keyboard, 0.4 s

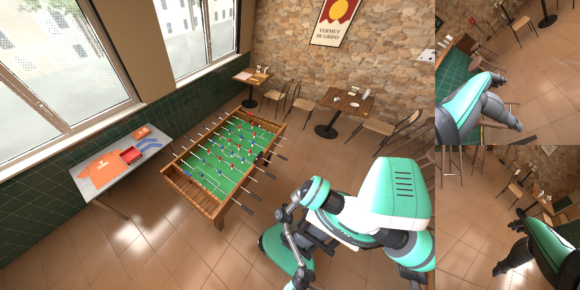R 324 1177 -92, -2 100 -3, -63 -4 -78, 96, tips 15 -12 123, 21 106 124, 4 106 125, -13 107 122, -28 104 102. L 711 1183 -308, -2 100 -2, 63 3 77, 96, tips 15 12 123, 21 -106 124, 4 -106 125, -13 -107 122, -28 -104 102. Base. Camera 1436, -4 74 67, 100 6 0

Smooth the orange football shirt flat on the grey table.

B 71 0 0.0
